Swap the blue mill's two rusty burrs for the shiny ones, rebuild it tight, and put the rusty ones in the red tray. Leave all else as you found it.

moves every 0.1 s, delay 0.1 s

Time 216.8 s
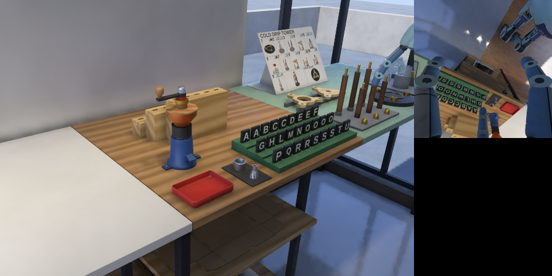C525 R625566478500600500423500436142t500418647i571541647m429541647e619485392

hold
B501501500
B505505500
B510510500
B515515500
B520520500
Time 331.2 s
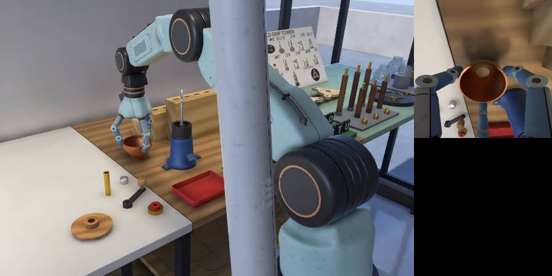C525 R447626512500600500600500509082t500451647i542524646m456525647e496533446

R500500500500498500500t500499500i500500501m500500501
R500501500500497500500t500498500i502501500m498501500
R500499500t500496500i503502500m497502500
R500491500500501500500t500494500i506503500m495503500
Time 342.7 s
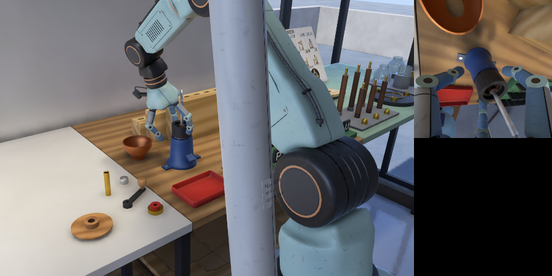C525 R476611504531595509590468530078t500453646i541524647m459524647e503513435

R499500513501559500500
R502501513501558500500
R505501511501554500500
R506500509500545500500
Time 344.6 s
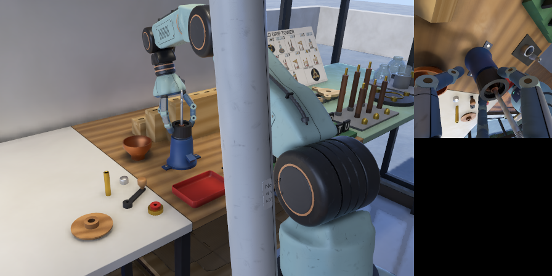C525 R478611510522594475562467429068t500453646i535519649m465519649e504532451

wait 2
R498502498500487500500
R496502496500473501500
R495502492500460501500
R495502490500449500500
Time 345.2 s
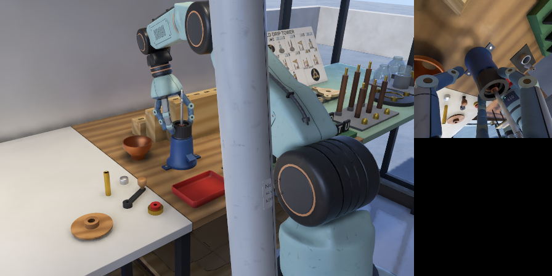C525 R477611508528595484583468455067t500453646i534519650m465517649e502527447

R497502488500443500500
R499502487500440500500
R503502488500441500500
R505502489500441501500
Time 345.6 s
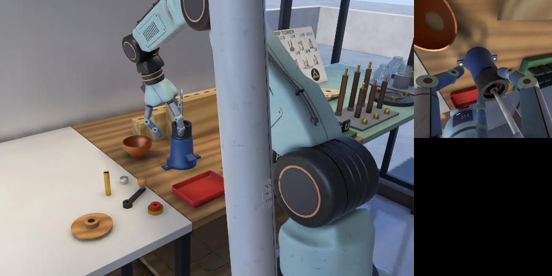C525 R476611504531594511588467533067t500453646i534519650m464515649e503513434

R508502490499442501500
R510502492499442500500
R510502494499446500500
R510502497499452500500
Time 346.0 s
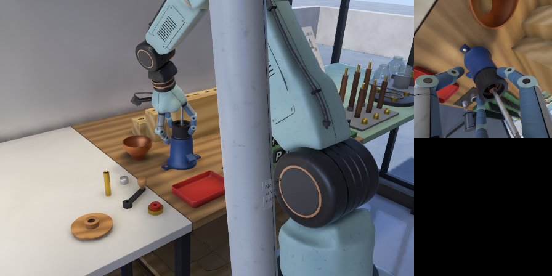C525 R479611500513595530536468588066t500453646i534518649m465515649e512500424

R509503499499458500500
R508503500500463500500
R507502501500467500500
R506502502499471500500
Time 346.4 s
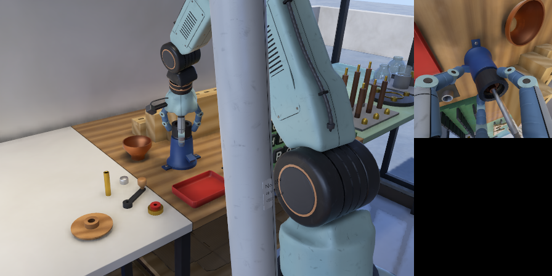C525 R483611500495594533483467593066t500453646i534518649m465515649e518496420

R506502503499472500500
R505503503499472500500
R505503503499472500500
R505503504499471500500
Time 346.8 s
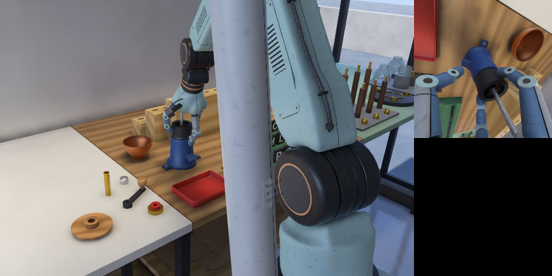C525 R485610501482595527448467579066t500453646i534518649m465515649e521496421

R505503505499469500500
R504502506499466500500
R504502508500460500500
R503502510500454500500
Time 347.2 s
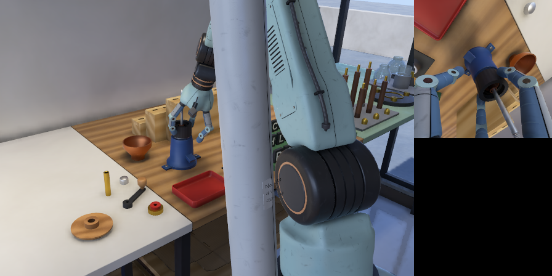C525 R487610503471595515416468543066t500453646i534518650m465514649e523498427

R502502512499449500500
R500502513499443500500
R497502514500441500500
R495502513500441500500
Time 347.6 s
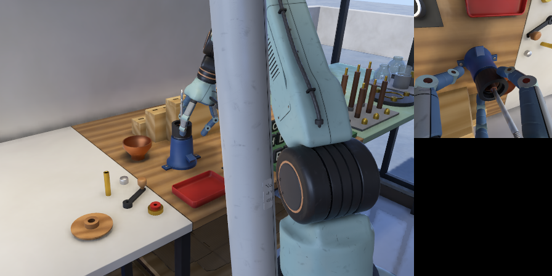C525 R487610507469595490410468470066t500453646i535517650m466514649e523508440

R492502511500441500500
R490502510500442500500
R489502507500443500500
R488502505500445500500
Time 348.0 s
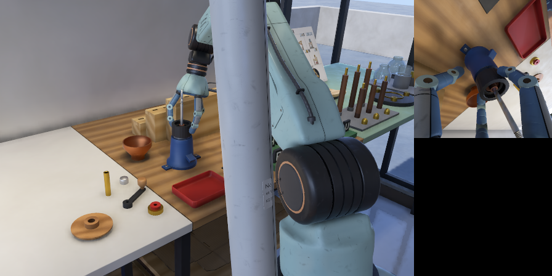C525 R484611511488595470465467412066t500453646i536518650m466515649e517524451

R490501502500454500500
R492501500500466500500
R496502500500481500500
hold
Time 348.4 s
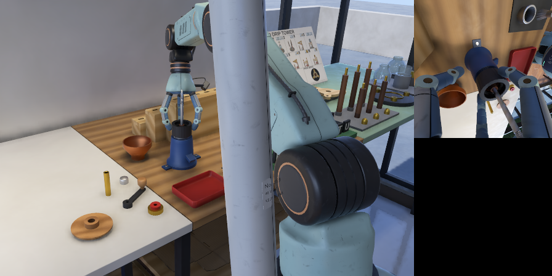C525 R481611511504594468513467406067t500453646i536519650m466515649e511531453

R500501501
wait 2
R500501500i494498499m505499499
R500501500501502500500i500499500m501500500
R503501500501512500500t500498500i502501500m498501500
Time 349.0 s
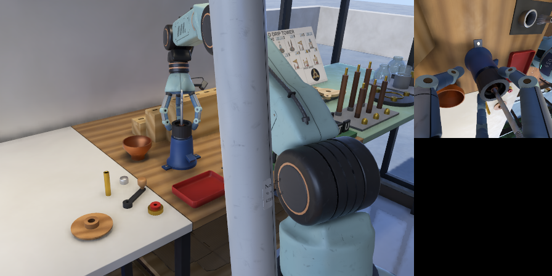C525 R481611511505595468514467406067t500453646i536519650m466515649e511531453

R506501500500525500500t500495500i503502500m497502500
R509501499500540500500t500492500i509507498m490507498
R511500497501551500500t500497500i508507497m491508498
R512499494501556500500t500503500i503503497m496506498
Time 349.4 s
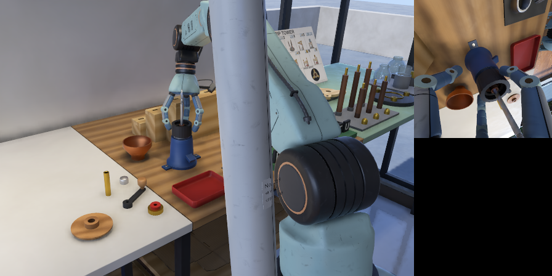C525 R483611511490595469471468410081t500447646i542523649m460520648e517523451

R510499492500557501500t500506500i499500498
R507500490500557501500i497499499m502500499
R506500489500557500500i498499500
R503500488500557499500
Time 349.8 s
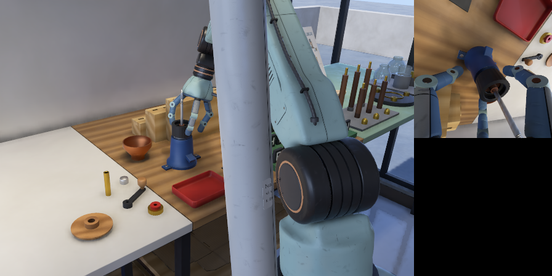C525 R486611508470595488413467463080t500452646i542524646m458523647e523508439

R501500487500556500500m501500500
R498500488500552500500
R496500490500548500500
R495500492500543500500
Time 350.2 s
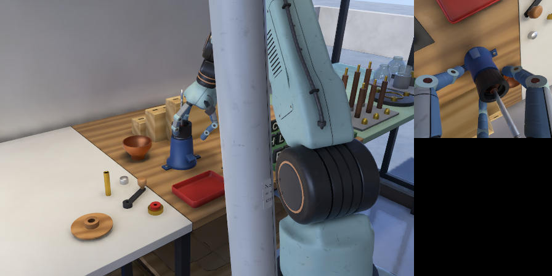C525 R487611503470595513413468538078t500453646i541524647m459523647e523498427

R495500493500537500500
R495500495500532500500
R495500496500530500500
R495500497500528500500
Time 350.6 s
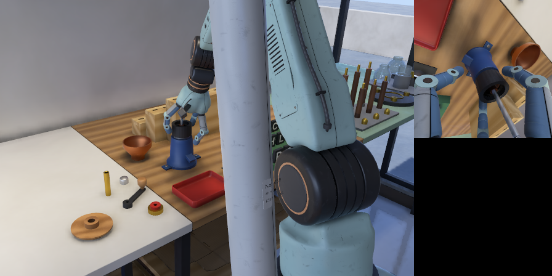C525 R485611501481594527445467577078t500453646i541524647m459523647e521496422

R495500498500527500500
R495500498500527500500
R494500499500529500500
R493500500500532500500
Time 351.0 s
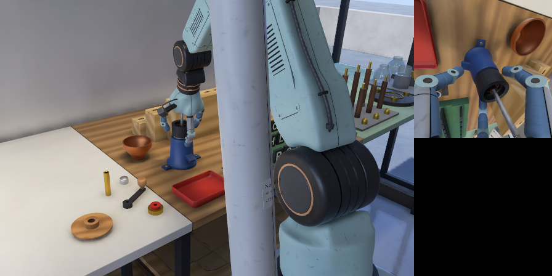C525 R483611500493595532479467592078t500453646i541524647m459523647e518496421

R492500500500535500500
R491500501500540500500
R491500503500545500500
R490500506501550500500
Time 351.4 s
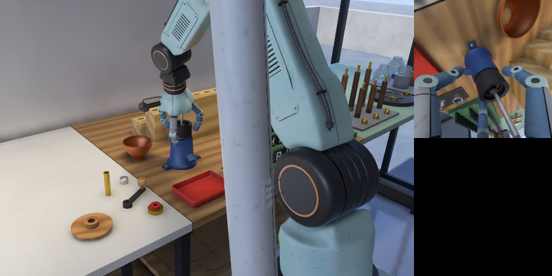C525 R480611500510595530530468590078t500453646i541524647m459523647e512501424

R490500508501556500500
R492500510500558500500
R494500511500559500500
R497500512501557500500
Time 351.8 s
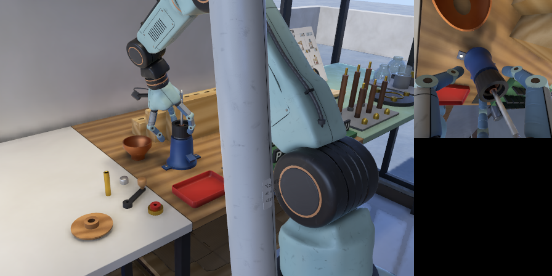C525 R476611504529595512586468539078t500453646i541524647m459523647e503513435

R499500512501557500500
R502500512501556500500
R504501512500554500500
R505500509500545500500
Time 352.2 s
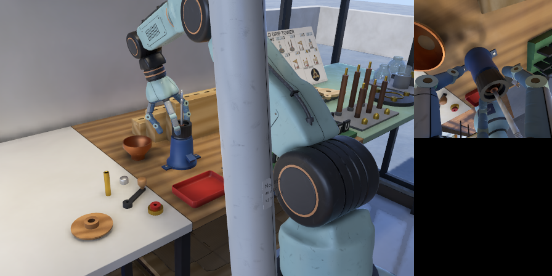C525 R476611508529595486586468460078t500453646i541524647m459523647e502528447

R505500506500534500500
R503500503500518500500
hold
hold
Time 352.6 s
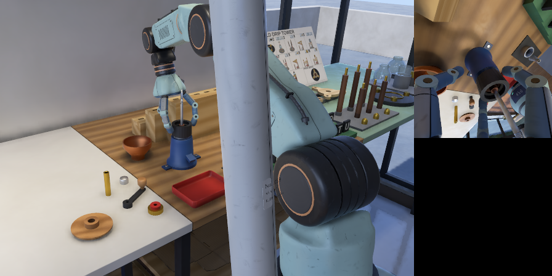C525 R478611510521595475562467429078t500453646i541524647m459523647e505532451

hold
hold
Ri489494500m511494500
Ri490494501m510495501
Ri490494501m510495501
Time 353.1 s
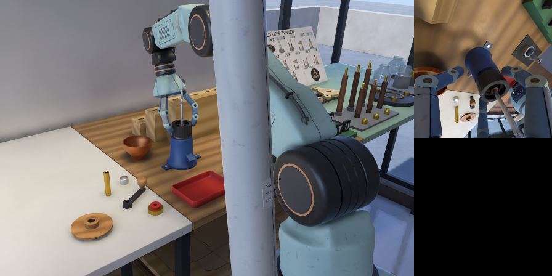C525 R478611510521595475563467429071t500453646i536521647m464521647e504532451

Ri490495501m509495501
Ri489495500m511495500
Ri488495499m512495499
hold
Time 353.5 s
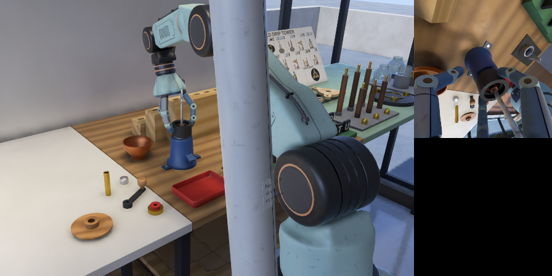C525 R478610510522594475562467429068t500453646i534518649m465519649e504532451

Ri489496498
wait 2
R498502498501488500500
R496502496500473500500
R494502492500459500500
R495502490500448501500
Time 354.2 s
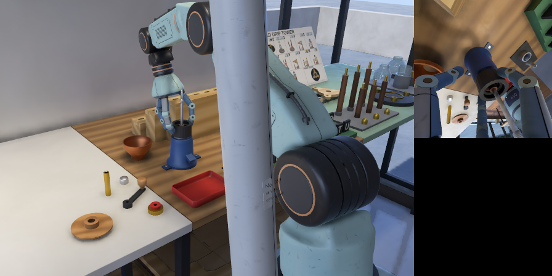C525 R477611509527594481578467447068t500453646i534519649m464518649e502528446

R497501488500443501500
R499502487500442500500
R502502488500441500500
R505502489500442500500
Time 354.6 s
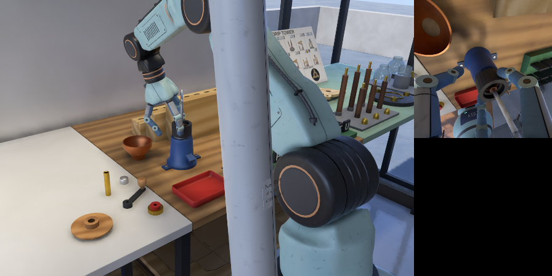C525 R476611504532595508592467523067t500453646i534519649m464517649e504512434

R508502490500442500500
R509502491499443500500
R510502494499446500500
R510502496499451501500
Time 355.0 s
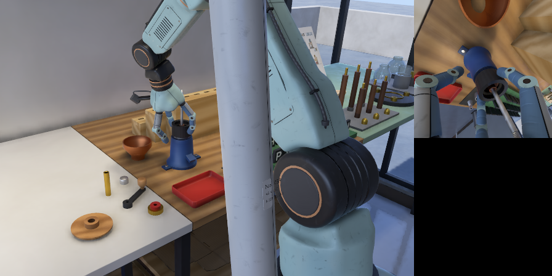C525 R479610501516594529544467584067t500453646i534518649m464516649e512500423

R510502498499457500500
R508503499499463500500
R507503500499468500500
R507502501499470500500
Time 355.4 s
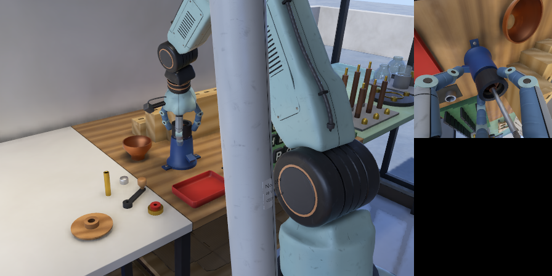C525 R482610500496595532489467594067t500453646i534519649m465516649e518496420

R506503502499471500500
R505503503499472500500
R505503503499473500500
R505503504499472500500
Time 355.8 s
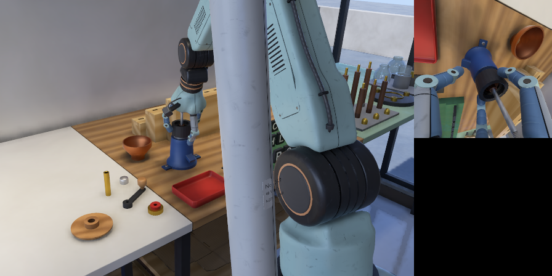C525 R484610501484595528452467581067t500453646i534519649m465516649e521496421

R505503505499468500500
R505502506500465500500
R504502508500459500500
R503503510499454500500
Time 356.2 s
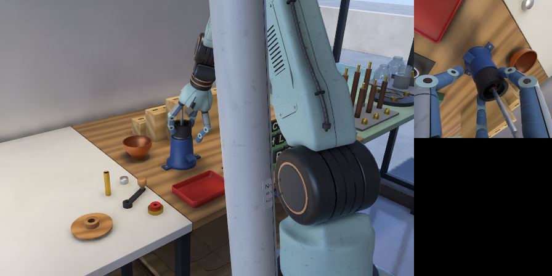C525 R486610503473595518419467549067t500453646i534518649m465516649e524498427

R502502512499449500500
R500502513500444500500
R498502513500442500500
R496502513500442500500
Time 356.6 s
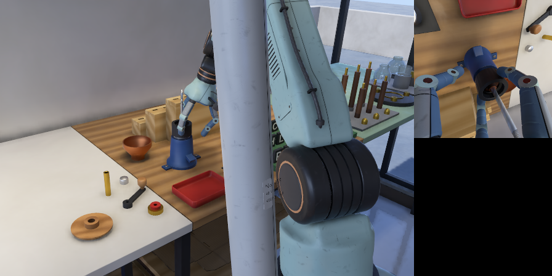C525 R487610507468595493408468479067t500453646i535518649m466515649e523508440

R493502512500441500500
R490502510500441500500
R489502507500442499500
R488502505500444499500
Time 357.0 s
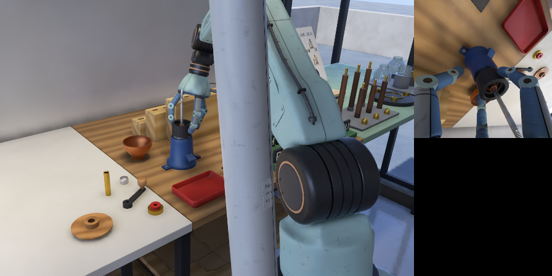C525 R484610511484595471456467416067t500453646i535519650m466516649e517523451

R489502503500453500500
R492501501500466500500
R496501500500481500500
R498502501500493500500
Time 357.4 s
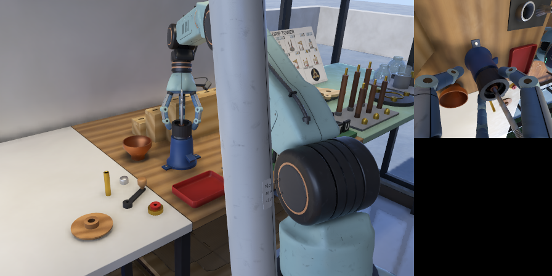C525 R481610511504595468512467406068t500453646i536519650m466516649e511531453

hold
hold
hold
R500501500i494497499m505499499
R500501500501502500500i499500500m500500501
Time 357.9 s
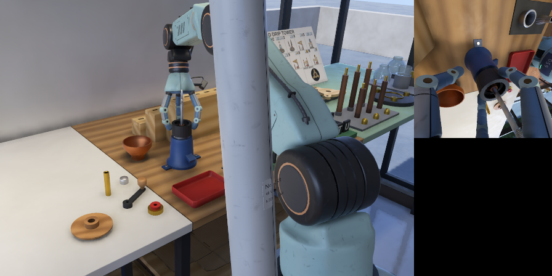C525 R481610511505594468514467407068t500453646i535520650m466516649e511531453

R503501501501512500500t500498500i502501500m498501500
R506501501500525500500t500495500i504502500m497502500
R509500499500540500500t500493500i509507498m491507498
R511499497501551500500t500498500i507506497
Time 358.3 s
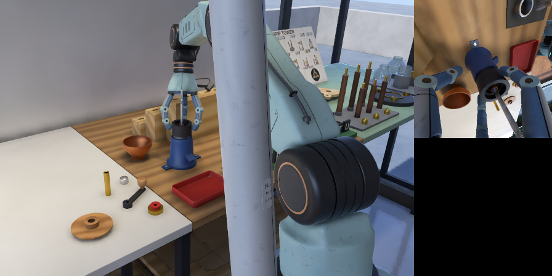C525 R483611511494595468480467408078t500448646i540522649m461519649e515526452

R511498494501556500500t500503500i503502498m496505498
R510499492500557501500t500506500i499499498m500502498
R508499490500558501500i498499499m502500499
R506499488500557500500
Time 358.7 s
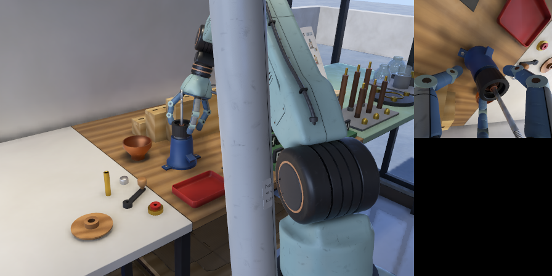C525 R486610508471595485417467454080t500452646i542524647m458524647e522511443

R503499487500557499500i499500500
R501499487500557500500
R498499488500553500500
R496499490500548500500
